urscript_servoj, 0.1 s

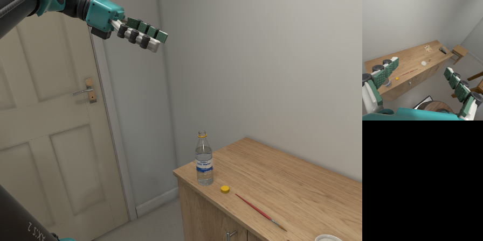R joints -60 -25 75 -59 98 -83, 529 77 560, 67 -54 -51, -64 -77 -3, 116. Camera 204 -465 623, 51 78 -37, 81 -58 -9
servoj([-1.0451, -0.4295, 1.3012, -1.0333, 1.7054, -1.4573])
rq_move(1)

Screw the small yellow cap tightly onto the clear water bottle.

servoj([-0.9625, -0.4279, 1.3168, -0.9288, 1.5994, -1.4314])
rq_move(88)
